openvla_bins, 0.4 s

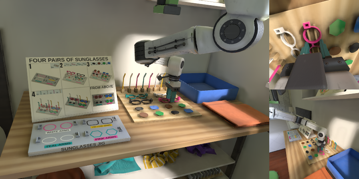R 219 56 1189, -9 92 37, 32 38 -87, 38. Base. Camera 508, 9 -92 -37

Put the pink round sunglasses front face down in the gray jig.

111 106 98 128 128 129 90 128 128 128
